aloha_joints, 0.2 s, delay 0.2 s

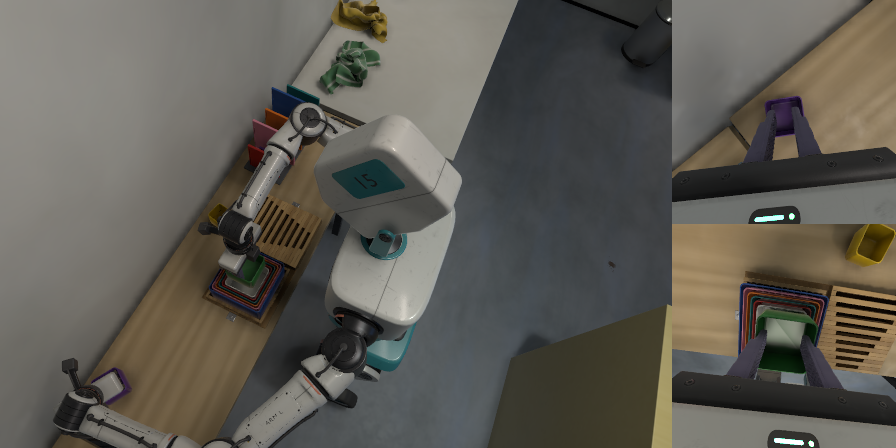R joints 106 -4 -100 86 107 -81 89, 378 96 1004, 0 0 -100, -2 -100 1, 56. L joints 80 67 -81 65 98 -72 -36, 561 503 947, 29 -18 -94, -53 -85 0, 26. Torso joints 399. Base. Camera 94 427 2172, 9 -43 -90, -91 -39 10
[1.398, 1.170, -1.420, 1.139, 1.715, -1.250, -0.634, 0.20, 1.855, -0.075, -1.744, 1.501, 1.875, -1.409, 1.548, 0.43, 0.399, 0.000, 0.000, 0.000]

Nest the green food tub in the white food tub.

[1.398, 1.171, -1.419, 1.138, 1.716, -1.250, -0.635, 0.20, 1.852, -0.098, -1.737, 1.488, 1.874, -1.412, 1.567, 0.50, 0.399, 0.000, 0.000, 0.000]
